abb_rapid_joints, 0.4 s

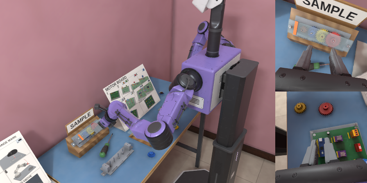R joints 113 39 21 133 17 2 44, 286 -88 56, -6 62 -79, 100 9 0, 20. L joints 121 113 41 127 24 59 32, 448 464 135, 62 16 -77, 25 -97 0, 45. Torso joints 790. Base. Camera -429 1110 987, 57 -64 -51, -76 -65 -4
T_ROB_R: MoveAbsJ [112.6,38.5,21.0,132.8,17.3,1.9,44.0], vmax, fine, tool0;
T_ROB_R: g_MoveTo 19.9;
T_ROB_L: MoveAbsJ [120.7,112.7,41.3,126.7,24.4,58.9,31.6], vmax, fine, tool0;
T_ROB_L: g_MoveTo 44.9;
Set_torso [790.2];
Set_base [0.0,0.0,0.0];

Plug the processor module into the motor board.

T_ROB_R: MoveAbsJ [109.9,41.5,21.7,131.1,16.4,-0.9,43.1], vmax, fine, tool0;
T_ROB_R: g_MoveTo 10.6;
Set_base [0.1,0.0,0.0];
